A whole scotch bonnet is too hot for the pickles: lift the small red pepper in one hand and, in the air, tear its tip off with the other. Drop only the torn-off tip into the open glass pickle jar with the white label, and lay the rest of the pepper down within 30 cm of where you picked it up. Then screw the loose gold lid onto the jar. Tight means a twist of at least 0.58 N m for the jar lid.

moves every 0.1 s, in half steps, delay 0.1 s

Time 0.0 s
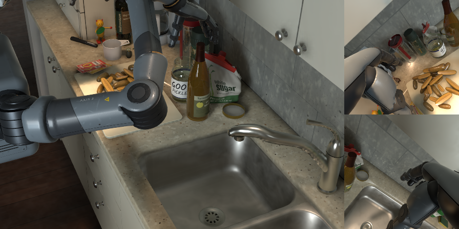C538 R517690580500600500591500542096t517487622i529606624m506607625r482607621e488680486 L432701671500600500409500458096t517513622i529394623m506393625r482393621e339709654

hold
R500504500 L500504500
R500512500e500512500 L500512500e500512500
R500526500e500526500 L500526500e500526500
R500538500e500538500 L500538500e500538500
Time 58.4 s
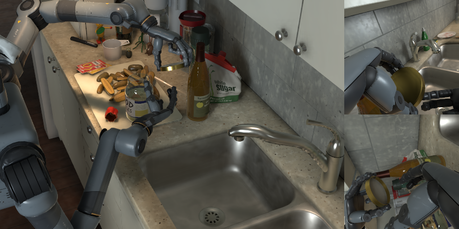C538 R492742594494448585579550536089t516494624i528599625m506600625r487540567e431810489 L504729610520589459405528513076t516500624i528408625m506407625r487458557e385708655

R462540525465516474500e496502496 L470526530514456518500
R461540522465518474500e505500494 L466524532514456518500
R463538520463518472500e506498497 L462524533512456519500
R464536519465518474500e520494496 L459522530512456519500
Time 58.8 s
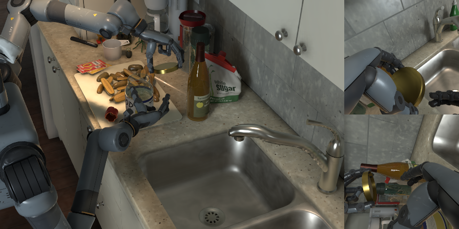C538 R484752599498473596591540513096t516487622i529606623m506607625r487540567e431810488 L498735617519595474403515483076t517500624i528408625m506408625r486457556e379704654

R466534517466516475500e525494499 L456520531512456519500
R465534515465516474500e527494503 L452520529512456519500
R465532515465516474500e539488508 L449520530514456521500
R467530513466516475500e535488512 L448518525512458519500
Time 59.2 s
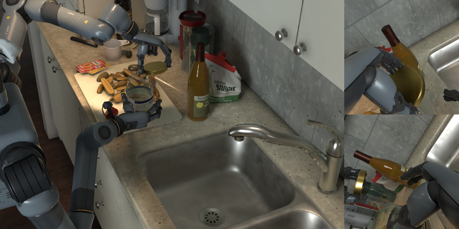C538 R477761603508499600597522492096t516487622i529606623m506607625r487540567e435809488 L488739624512598487412505453076t517500624i528408625m506408625r486457556e376702654

R472526510469514478500e518492519 L450522522511462518500
R478518507477510484500e507496519 L461528516509472514500
R485510505487506491500 L472534510506482511500
R493504505494504495500 L485532505503490508500
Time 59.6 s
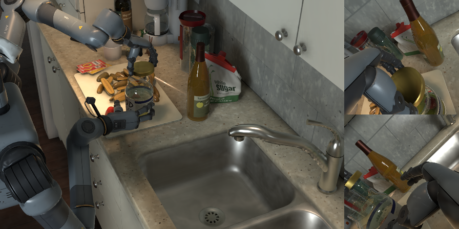C538 R471767605521519596598503479096t516487622i529606623m506607625r487540567e440808491 L478744629504600497427501431076t517500624i528408625m506408625r486457556e375701653

R499502501 L497522500
L501512499
hold
hold
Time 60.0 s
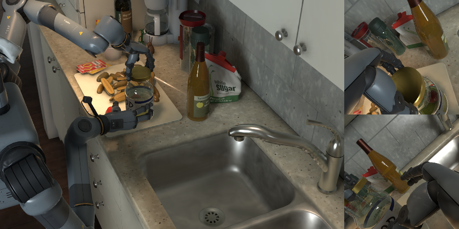C538 R470768606523521595597500477096t516487622i529606623m506607625r487540567e440808492 L476749630500600499431499428076t517500624i528408625m506408625r486457556e376702653

hold
hold
hold
R500500500
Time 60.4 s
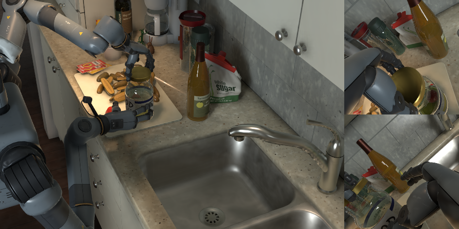C538 R470767606523521595597500477096t516487622i529606623m506607625r487540567e439808492 L476749630500600499431499428076t517500624i528408625m506408625r486457556e376702653

R500500503
hold
R500500500
hold
